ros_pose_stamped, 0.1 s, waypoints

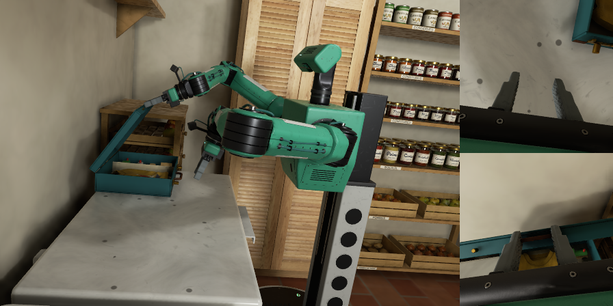R 690 -112 315, 90 0 -44, -1 -100 0, 40. L 479 126 124, 35 0 -94, 0 -100 0, 46. Base. Camera 499 1226 473, -11 -97 -24, -99 8 11
right_pose: {position: {x: 0.6902, y: -0.1116, z: 0.3148}, orientation: {x: 0.850, y: -0.002, z: 0.527, w: 0.001}}
right_gripper: {position: 0.0400}
left_pose: {position: {x: 0.4788, y: 0.1260, z: 0.1239}, orientation: {x: -0.984, y: 0.001, z: -0.176, w: 0.001}}
left_gripper: {position: 0.0460}
base: {forward: 0.0000, left: 0.0000, turn_left: 0.000}

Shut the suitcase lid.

right_pose: {position: {x: 0.6825, y: -0.1109, z: 0.3098}, orientation: {x: 0.850, y: -0.003, z: 0.528, w: 0.001}}
right_gripper: {position: 0.0359}
left_pose: {position: {x: 0.4785, y: 0.1263, z: 0.1240}, orientation: {x: -0.986, y: 0.000, z: -0.169, w: -0.002}}
